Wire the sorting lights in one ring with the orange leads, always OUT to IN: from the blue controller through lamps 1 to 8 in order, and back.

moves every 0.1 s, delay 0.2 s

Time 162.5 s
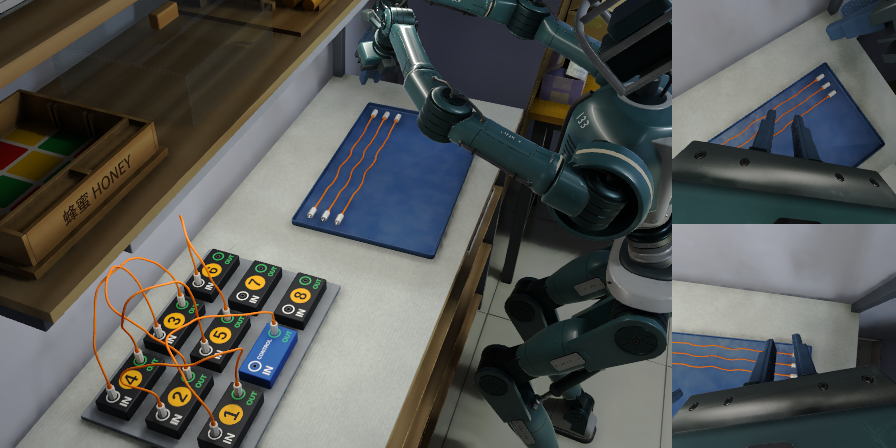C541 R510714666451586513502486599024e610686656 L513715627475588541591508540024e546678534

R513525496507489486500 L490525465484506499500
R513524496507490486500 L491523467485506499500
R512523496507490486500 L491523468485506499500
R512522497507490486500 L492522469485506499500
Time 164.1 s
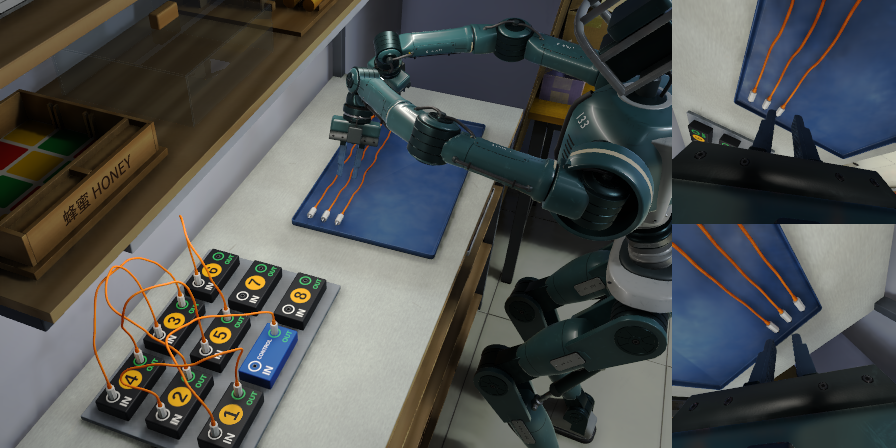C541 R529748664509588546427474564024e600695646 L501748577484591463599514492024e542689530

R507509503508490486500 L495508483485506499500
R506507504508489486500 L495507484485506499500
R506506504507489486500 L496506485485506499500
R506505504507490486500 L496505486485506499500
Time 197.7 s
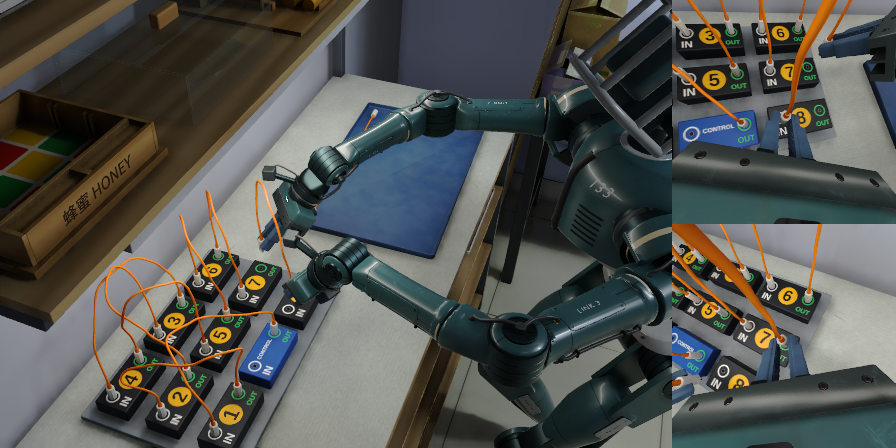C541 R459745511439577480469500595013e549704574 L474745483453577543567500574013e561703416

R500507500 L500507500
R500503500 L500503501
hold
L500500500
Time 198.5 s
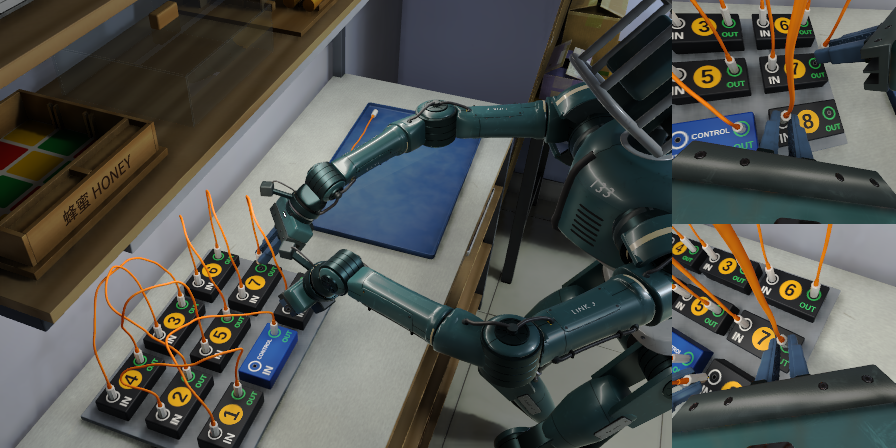C541 R458751510439577480469500595013e549707571 L473751484452577542566500575013e561706417

R500500501
L500499501
R500500501
hold
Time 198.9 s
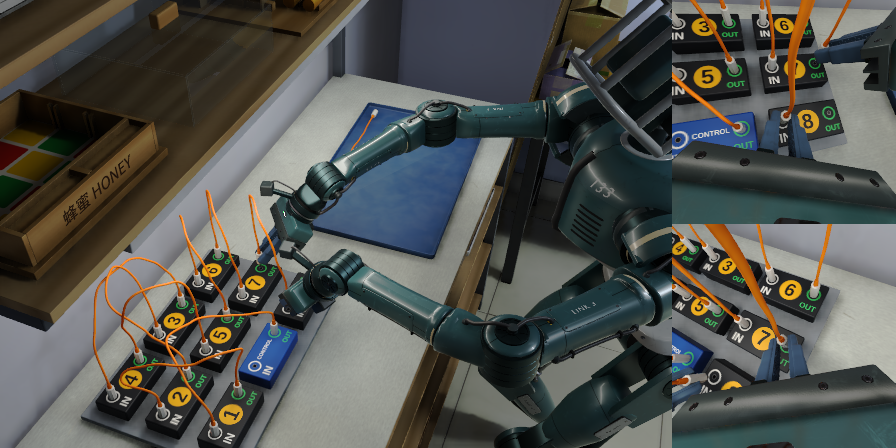C541 R458751510439577480469500595013e548707571 L473751484452577542566500575013e561706417

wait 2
R501503500 L501504501
R501506501 L501507502
R501509501 L501509501
R501509500 L501509500
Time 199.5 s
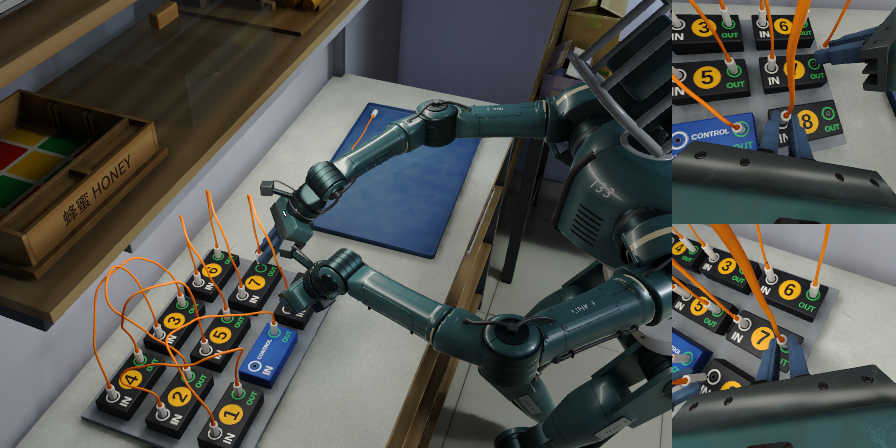C541 R458751510439577480469500595013e549707572 L473751484452577542566500575013e561706418

R501509499 L501510499
R501510500500500499500 L500510499500500499500
R501513500500499497500 L500512499499500498500
R501516500501499496500 L501515499498500497500
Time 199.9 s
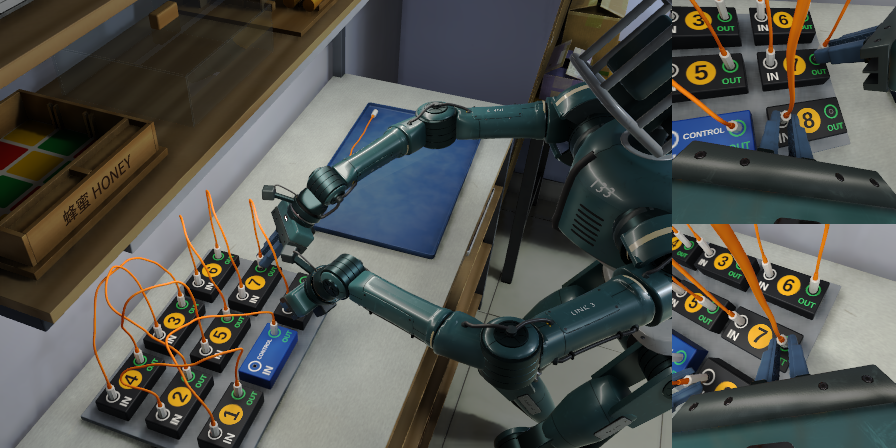C541 R459754510438576480469500595013e549709572 L473754484451576543566501575013e561707418

R502518501501500496500 L501517499497500497500
R502520501 L501520499
R502520501501500495500 L501520499498500496500
hold
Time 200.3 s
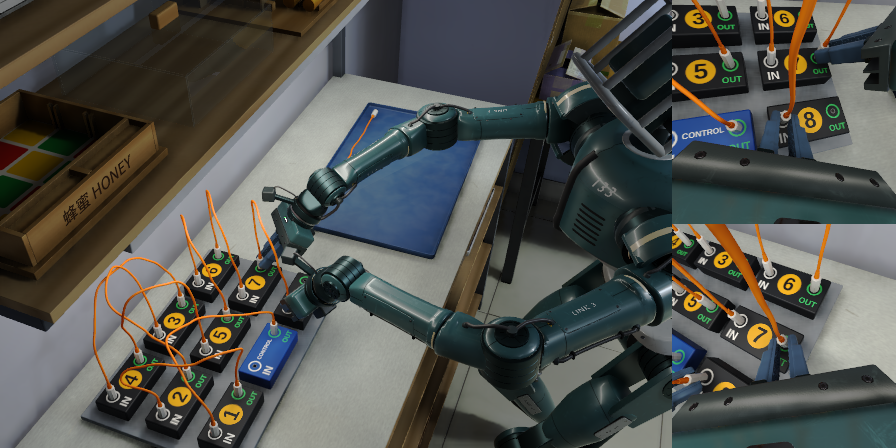C541 R458755510438576479468500595013e549709572 L473755484451576542566501575013e561708418

hold
R502511501501500497500 L501510500499500497500
R501505501501500498500 L501504500499500498500
R500501501 L500500500
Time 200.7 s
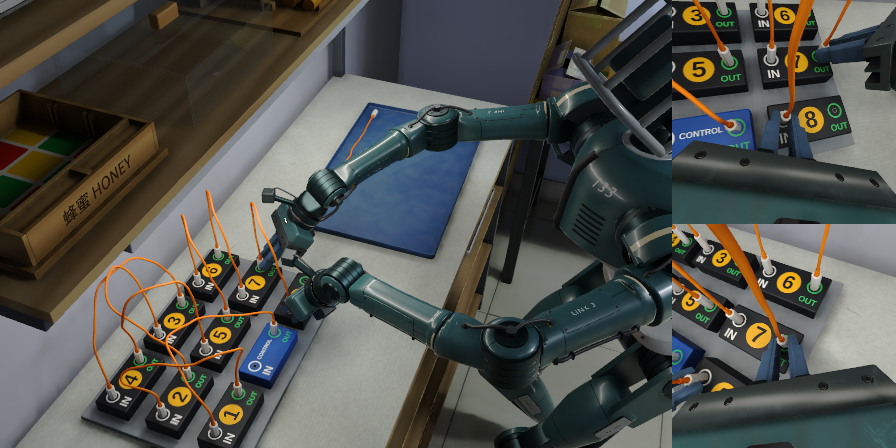C541 R458756510439576479468500595013e549710571 L473756484451576542566501575013e561709418

R500499501501500499500 L500498500500501499500
R500498501 L500497500
hold
hold
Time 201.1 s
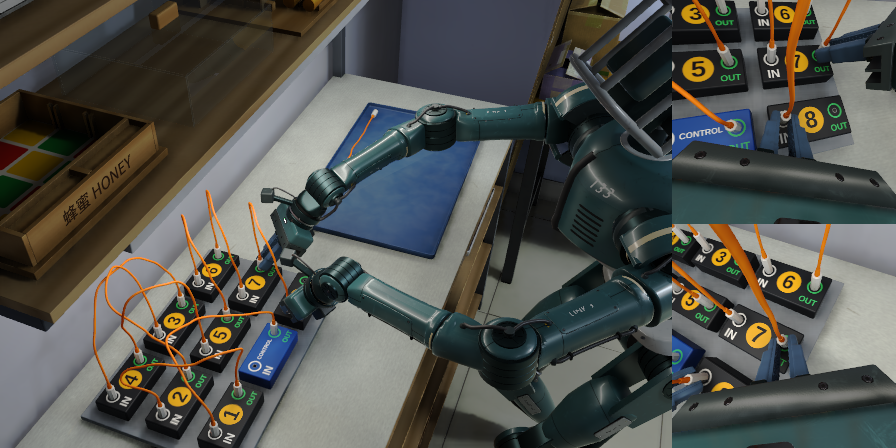C541 R458756510439577479468501595013e549709572 L473756484452577542566500575013e561708418

hold
hold
R500498501500501501511 L500497500500499501511
hold
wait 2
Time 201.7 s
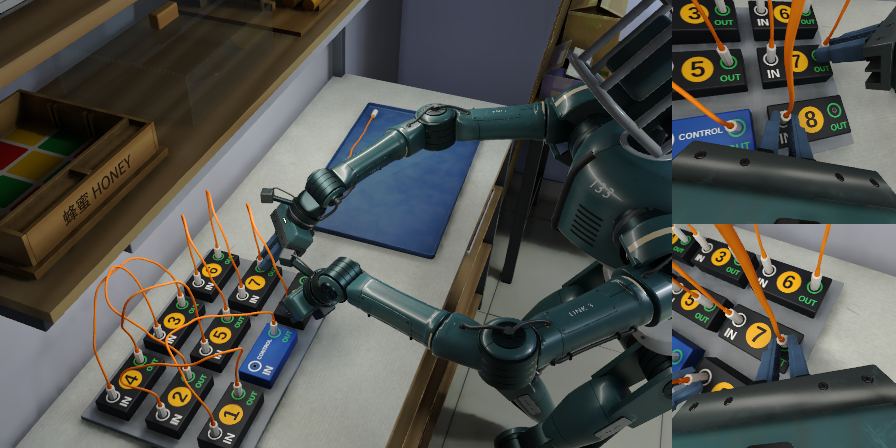C541 R458756510439577479468500595013e549709572 L473756484452577542566500575014e561708418

R504492501 L506494495
R511475503 L515476487
R513458503 L517459484
R508451501 L511451490
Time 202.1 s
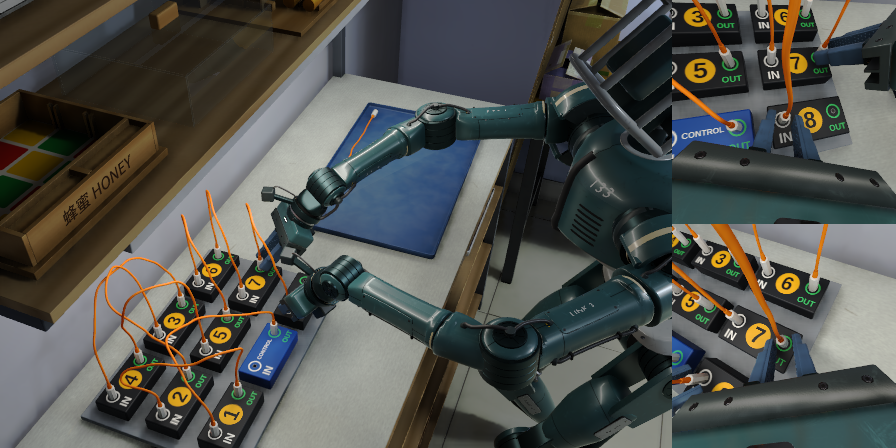C541 R459754511439577480469500595024e549709573 L473754484452577542566500575024e561707417

R501449500 L504449497
R499448499 L500448499
R500447499 L500448500e499474505
R501447499 L500448500e499473507
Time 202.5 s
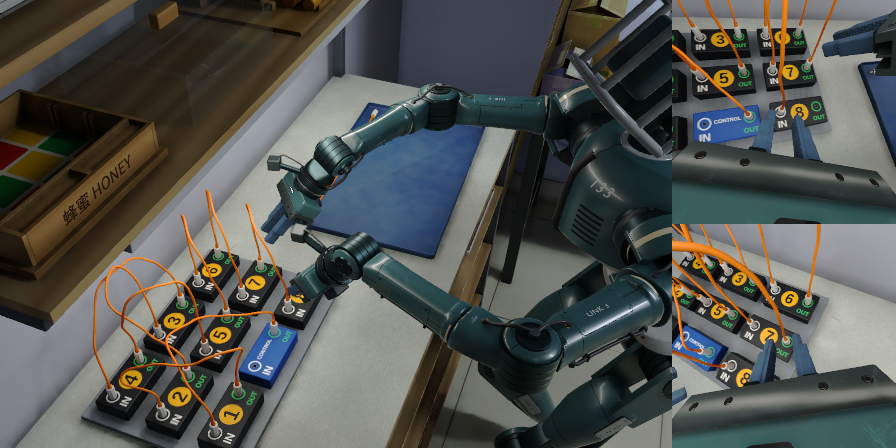C541 R462735512439576480469500595024e549699577 L478735479451576542566500575024e564699410

R500453500 L500453501
R500462500499499499500 L499462500
R500476500 L499476500
R500490500500500500500 L500489500
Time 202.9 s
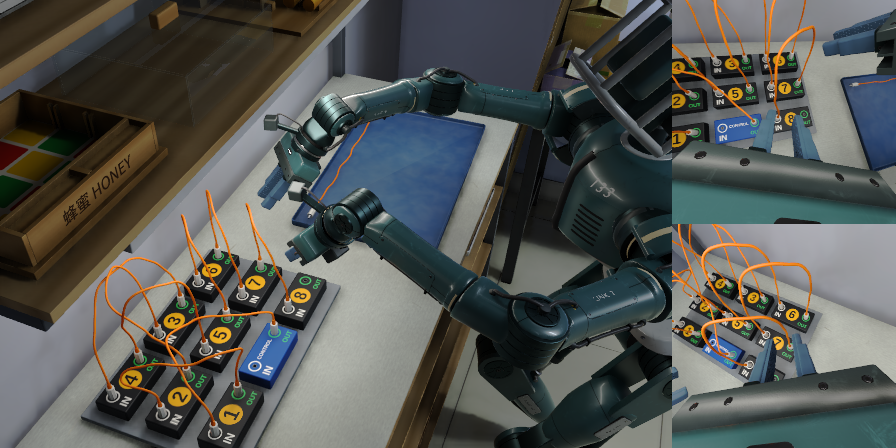C541 R462713512439576480469500595024e549688574 L479713479452577542566500575024e564688413

hold
hold
hold
hold
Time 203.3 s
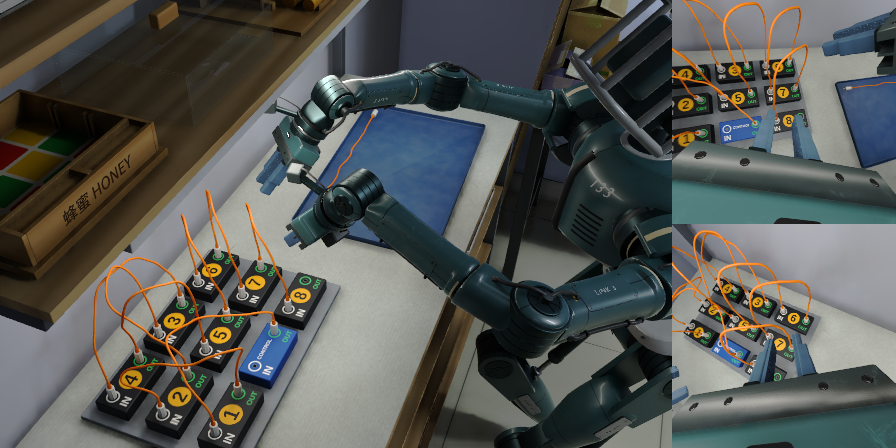C541 R462707512439577480468500595024e550685572 L479706479452577542566500575024e564685414

hold
L499501500
R499501500
hold
R500500500
hold
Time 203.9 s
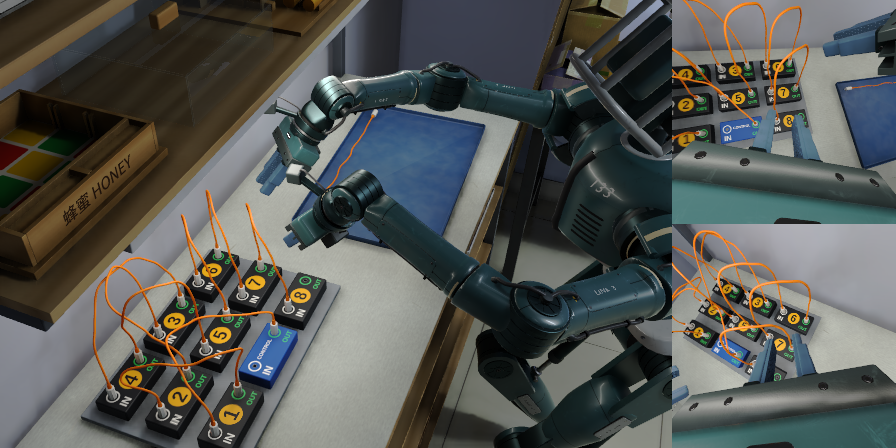C541 R462707512439577480468500595024e550685572 L478707479452577542566500575024e564685414

B500499499
B500496492
B500491479
B499484464
B498477451
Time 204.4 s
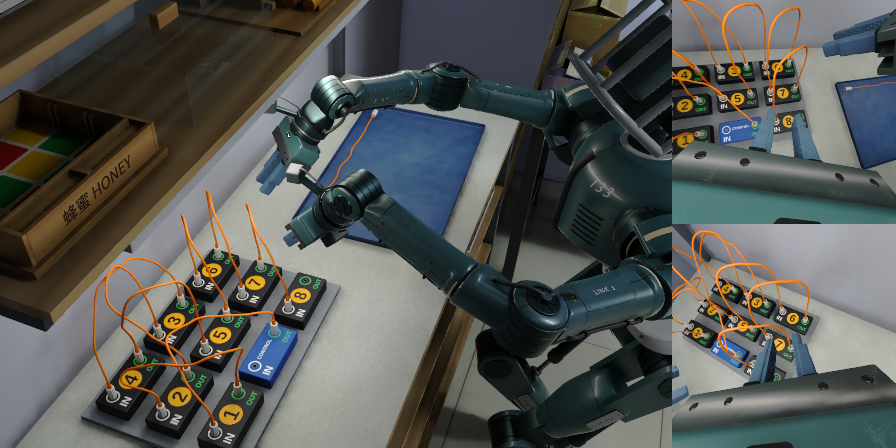C541 R462707513439577480469500595024e550685573 L478707481452576543567500575024e563685416

B498472440
B498469431
B497467427
B497466427
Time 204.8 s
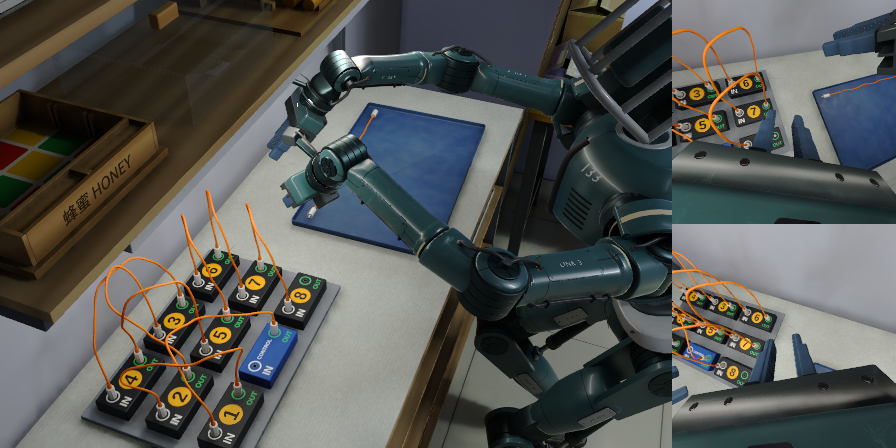C541 R465707546437577489482500598024e560685593 L476707512458577549576500565024e552685436

B497467429
B497471435
B498475443
L500500498 B499480455
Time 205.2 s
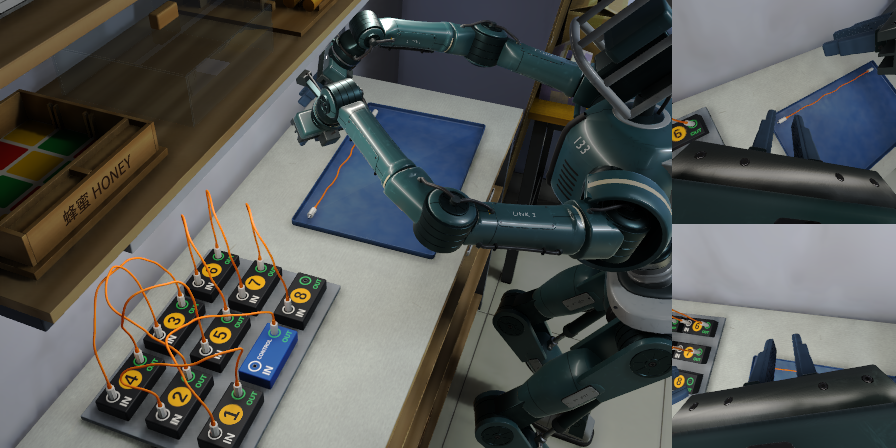C541 R478707598436577502504500600024e581685623 L482707562470577557588500547024e539685471

B499486469
B499493484
hold
hold
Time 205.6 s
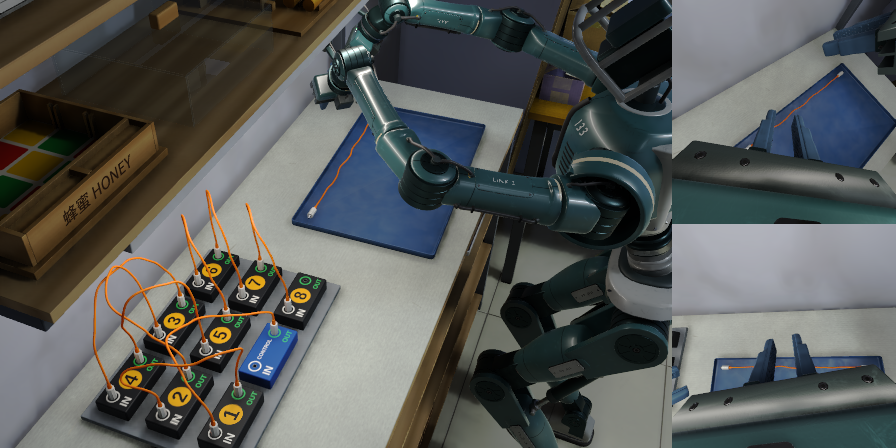C541 R492707629437577511517500598024e598685639 L491707592478577560594500534024e535685494

hold
hold
R501502502501499499500 L500502500499501500500
R506511507504495495500 L499511496494503501500
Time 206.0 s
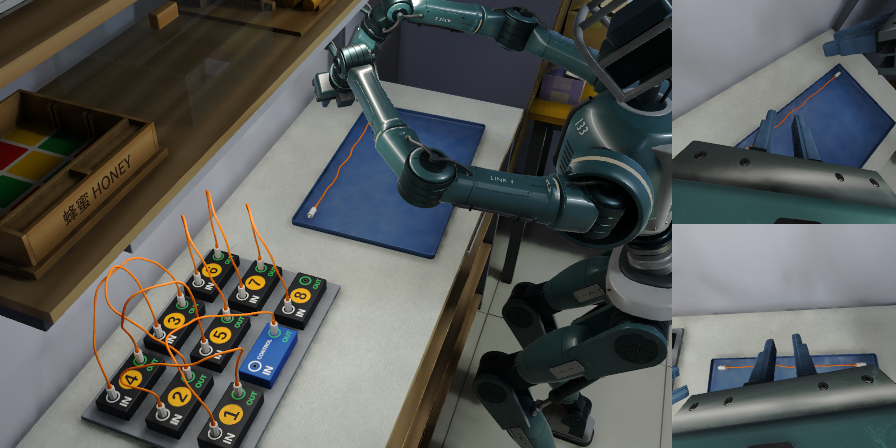C541 R493707629437577512518500598024e599685640 L492707593478577561594500534024e535685495

R511521513507490491500 L498520493489506503500
R514525517509488489500 L497525492487507504500
R514525518510488488500 L497525492486507503500
R513524517510488488500 L497524492486507503500
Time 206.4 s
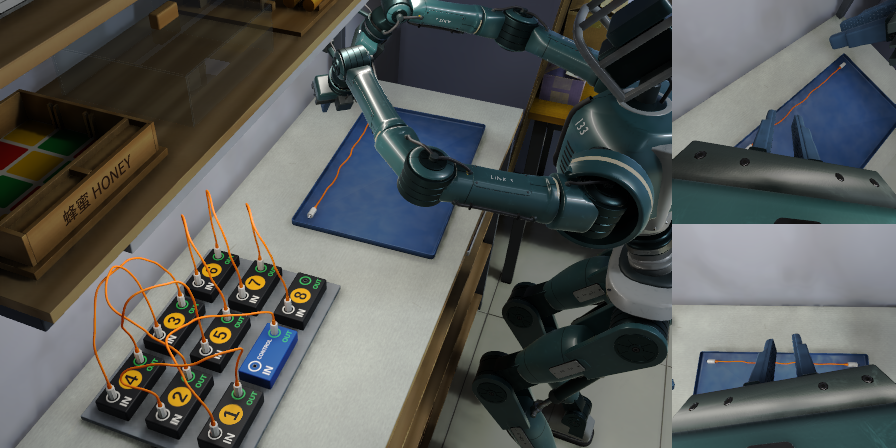C541 R496711632441580512511493599024e600687641 L491711592480581555596504529024e535686497

R513523516510488488500 L497523492486508503500
R513522516510487488500 L497522491486508504500
R513521516510487488500 L497521491486507504500
R513520516509488488500 L497520492486507503500
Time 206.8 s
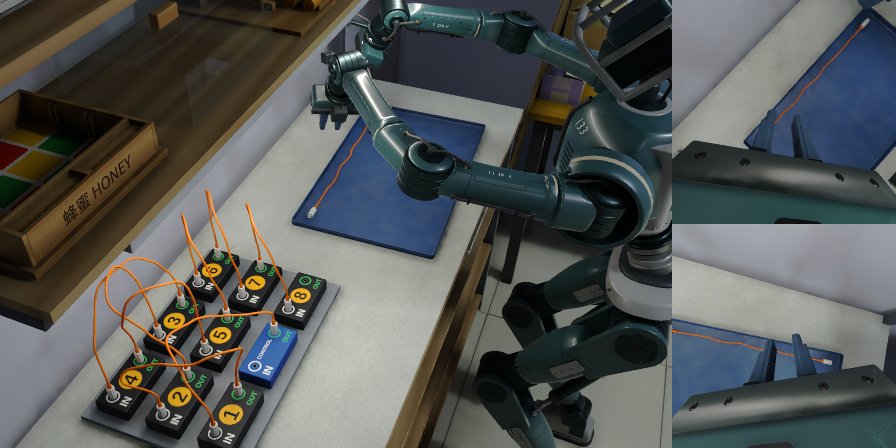C541 R501722640453587515491478597024e601689643 L490721589481590540598513517024e535686502

R512520516509488488500 L497520492486507503500
R511519515510488488500 L497519491486507503500
R511518514510488488503 L497518491486508503503
R511516514510488488500 L496517492486508504500
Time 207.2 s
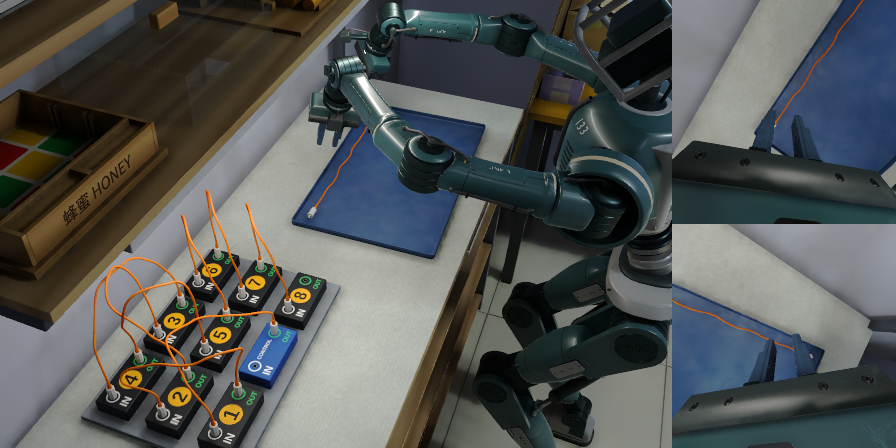C541 R505729646463591520472468591024e600691643 L489729585481595525598519504024e536687507

R511516514510488488500 L496516493486507504500
R510515513510488489500 L496515492486507504500
R510515513509488489500 L496514491487507503500
R510514513510488488500 L497514492487508503500
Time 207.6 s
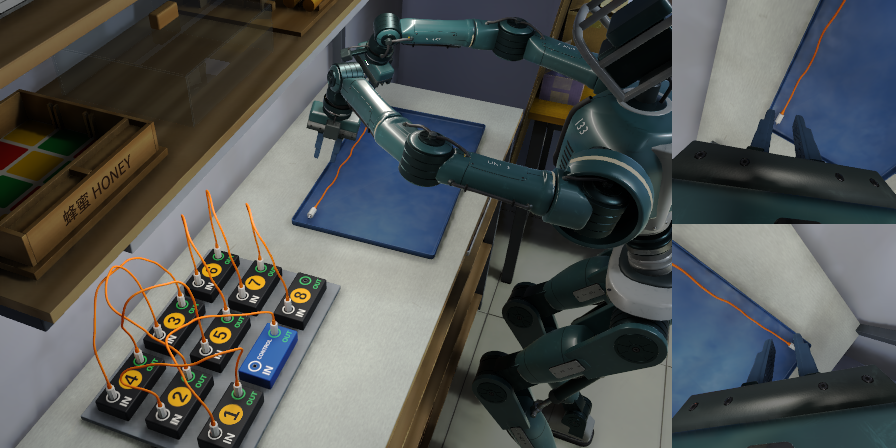C541 R510737653474592529450462578027e599693642 L488737582478597507597522489027e537688514

R509513513510488488500 L497513493486508503500
R508512512510488488500 L496513492486507504500
R508512512509488488500 L496512492486507504500
R507511511509488488500 L496510492486507503500
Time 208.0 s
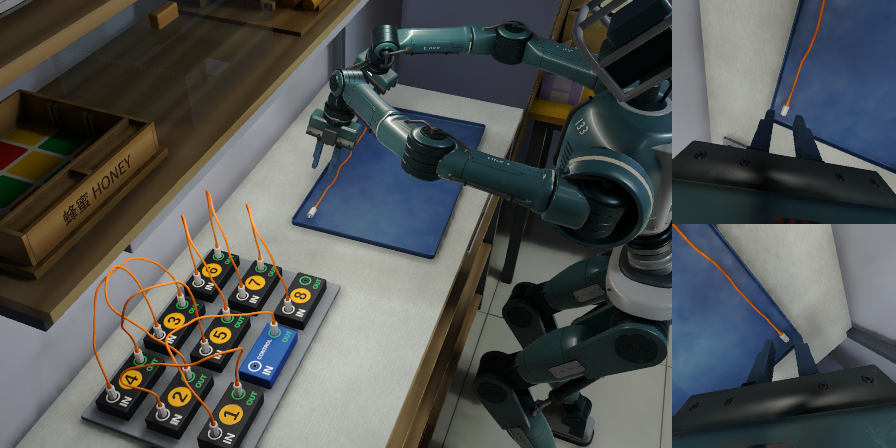C541 R514743658483591539431461561027e599695641 L487743578474596490594523474027e538690520

R507510511510488489500 L496509493486507503500
R506509511510488489500 L495509493486508503500
R505508512510488488500 L496509493486508504500
R504507511510488488500 L496507493487507504500
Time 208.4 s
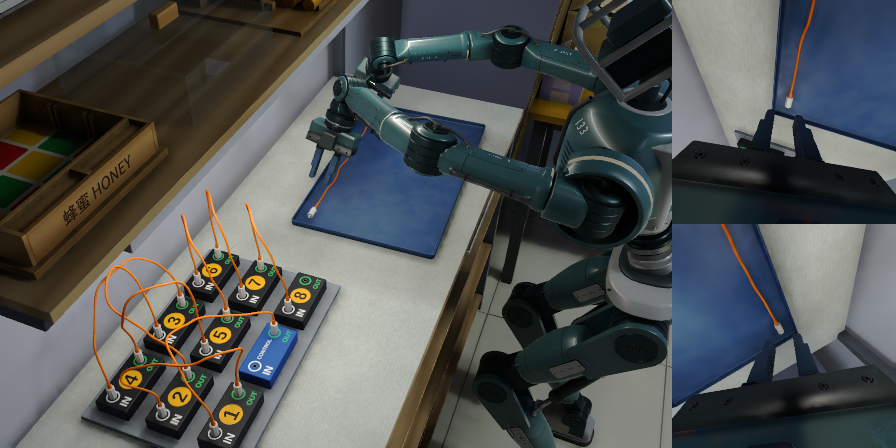C541 R517749664491585551414467539027e598697640 L485748575467590471589519458027e540692526

R503506510510488488500 L496506494487507503500
R502505510509488489500 L495505493486507503500
R501505510509488489500 L495506494486508503500
R501505510510488488500 L495505494486508504500
